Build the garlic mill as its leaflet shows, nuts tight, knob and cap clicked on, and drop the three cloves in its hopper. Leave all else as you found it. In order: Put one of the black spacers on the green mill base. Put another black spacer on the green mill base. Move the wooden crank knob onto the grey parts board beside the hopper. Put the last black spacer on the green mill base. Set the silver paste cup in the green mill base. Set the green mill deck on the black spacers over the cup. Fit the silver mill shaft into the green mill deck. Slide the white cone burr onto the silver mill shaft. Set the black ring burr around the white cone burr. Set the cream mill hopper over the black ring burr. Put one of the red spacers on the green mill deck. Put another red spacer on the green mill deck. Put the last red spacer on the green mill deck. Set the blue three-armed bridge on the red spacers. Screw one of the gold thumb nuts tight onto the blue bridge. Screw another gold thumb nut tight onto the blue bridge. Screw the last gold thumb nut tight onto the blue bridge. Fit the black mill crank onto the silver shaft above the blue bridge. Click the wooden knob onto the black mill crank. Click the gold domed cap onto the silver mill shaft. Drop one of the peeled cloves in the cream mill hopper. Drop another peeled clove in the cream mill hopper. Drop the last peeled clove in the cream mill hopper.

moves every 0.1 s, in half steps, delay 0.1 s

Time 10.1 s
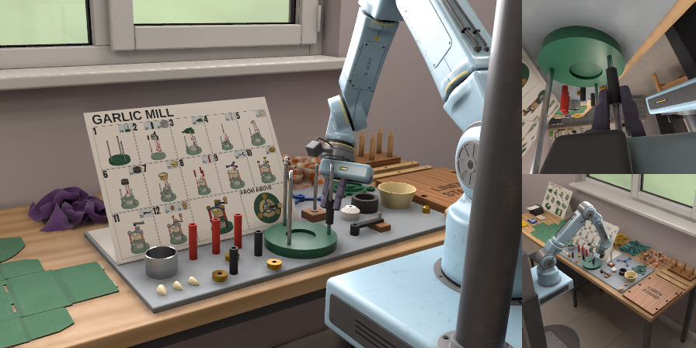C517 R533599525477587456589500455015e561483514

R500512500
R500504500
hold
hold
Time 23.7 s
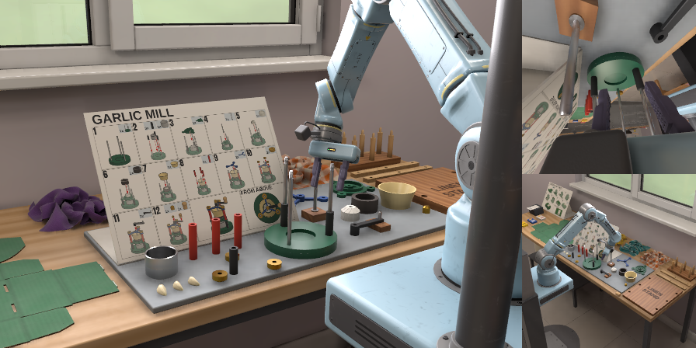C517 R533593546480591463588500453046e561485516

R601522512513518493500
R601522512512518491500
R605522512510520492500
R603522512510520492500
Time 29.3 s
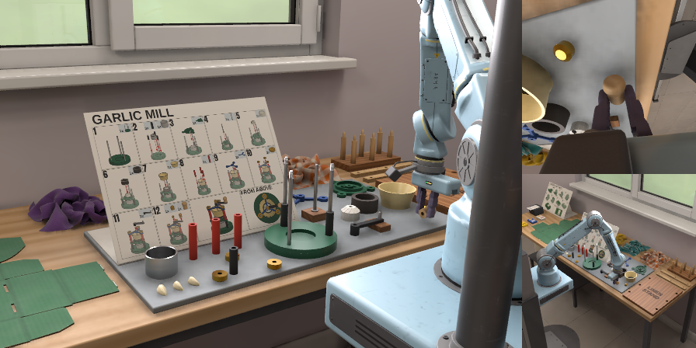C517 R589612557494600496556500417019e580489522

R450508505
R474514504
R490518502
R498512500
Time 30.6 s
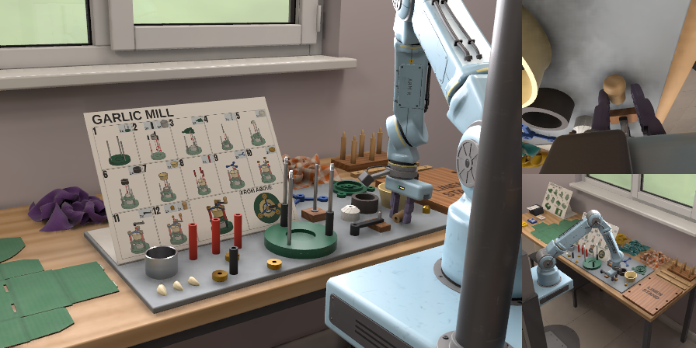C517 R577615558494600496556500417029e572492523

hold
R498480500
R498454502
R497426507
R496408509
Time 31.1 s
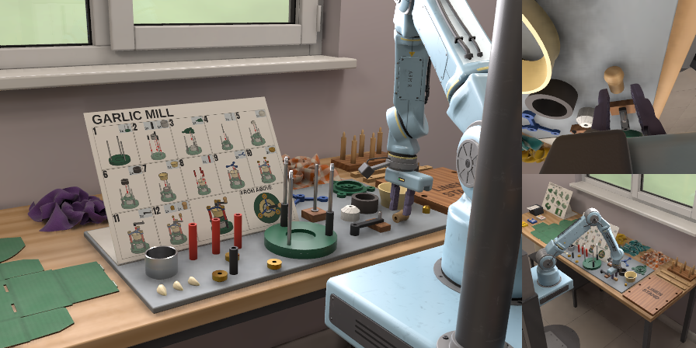C517 R577608559494600496556500417029e571489521

R493400508
R492396508500498500500
R484396500498492500500
R471404488497484503500
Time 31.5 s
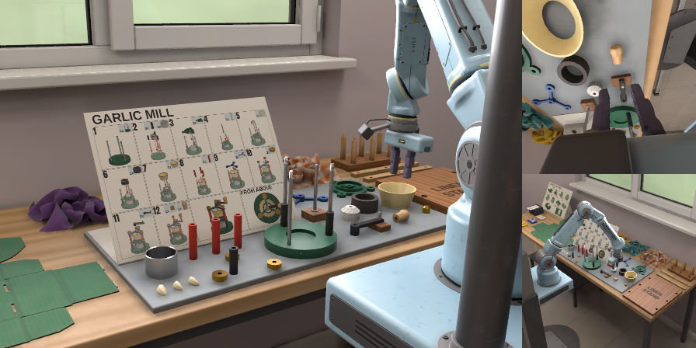C517 R575586560494600496557500418029e569477510

R449430466495468505500
R429452448493454508500
R420476436492446508500
R419490432489444506500
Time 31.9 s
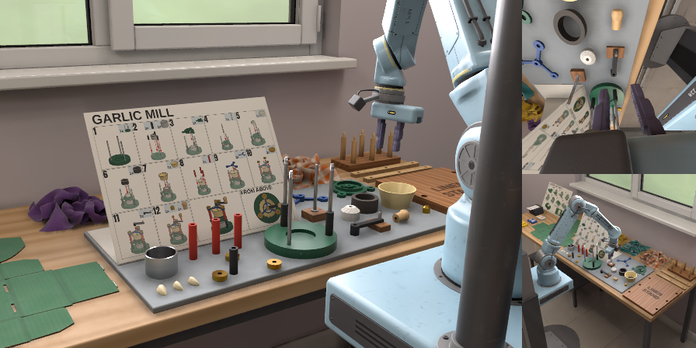C517 R563572552492599490576500436029e567467498

R419496430489444506500
R416496426489442505500
R419494430488444503500
R419494430488444503500
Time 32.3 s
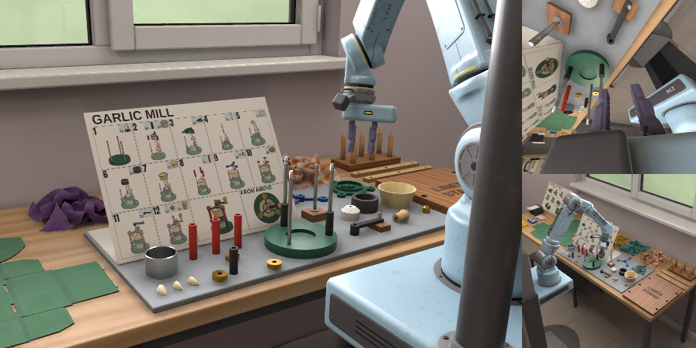C517 R545571536495598479596500474029e563464492

R421496429488444503500
R423496431488444501500
R421494431487444499500
R421494431487444497500
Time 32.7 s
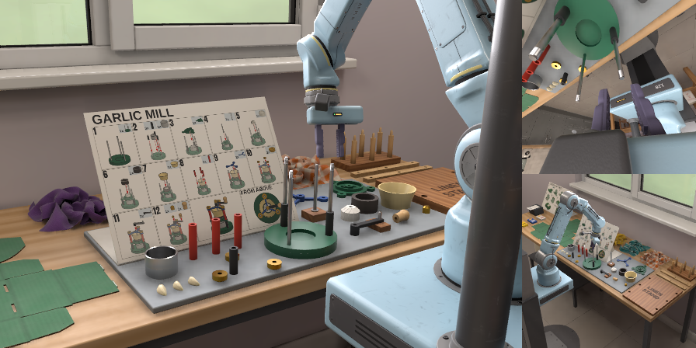C517 R528570521505595470599500516029e556463488

R423494431489444496500
R424496433489444496500
R424494433489444494500
R421496431490442492500
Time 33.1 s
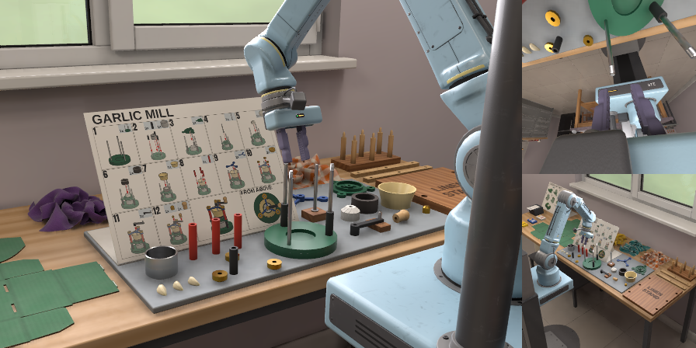C517 R511568506522592468583500556029e547465485

R422498433492442492500
R424504435492444492500
R432528443494452491500
R447554454496462493500
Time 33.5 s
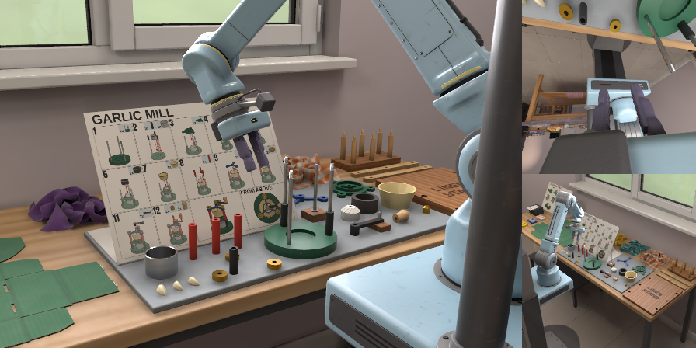C517 R494569492540588475552500585029e533471481

R467580472497476497500e442556515
R485598487498488498500
R496602499
R500592500
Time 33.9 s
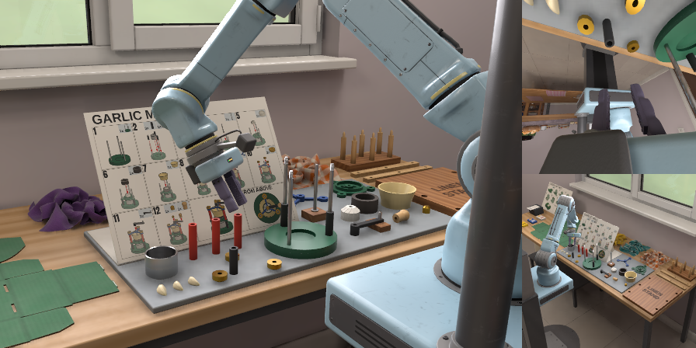C517 R488587487547586481538500593029e520483483

R502570500
R500546500
R500520500
R500506500
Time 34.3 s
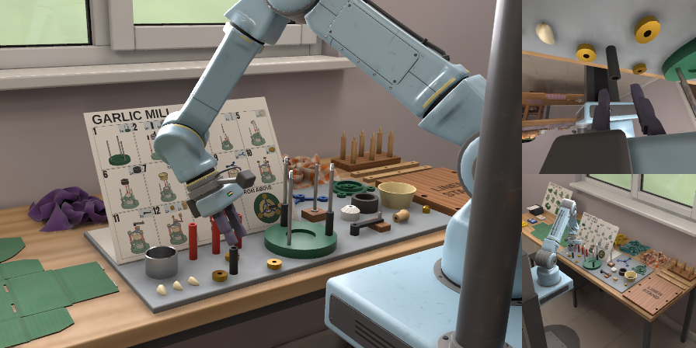C517 R488601487546586480538500592029e514492487

hold
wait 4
R496516501
R493532504
R495536503
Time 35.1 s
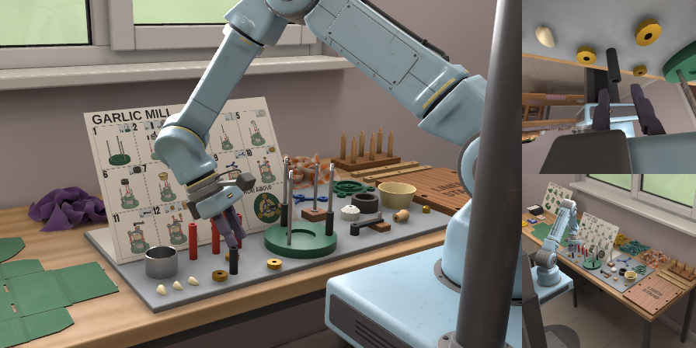C517 R488602487546587481538500592029e513493487

R498530502
R502516502
R501506504
hold
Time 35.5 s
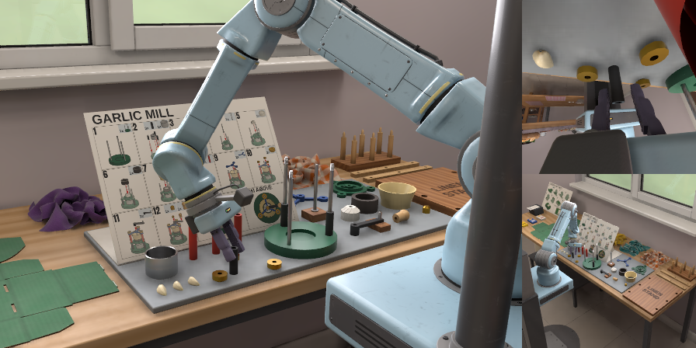C517 R487608488546586481538500592029e510498488

R500500502
R500500500500500500483
hold
R500500500
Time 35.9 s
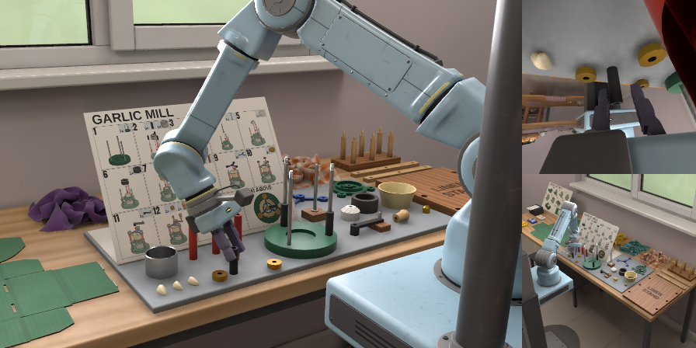C517 R487608488546587481538500592027e510498489

hold
hold
hold
R500478500500500500495
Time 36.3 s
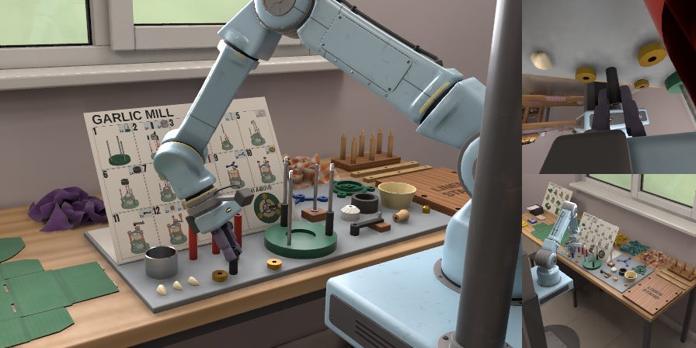C517 R487608488546587481538500592015e510498489

R502454502500500500504
R507428505500496500500
R513410512500492500500
R524404525500484500500
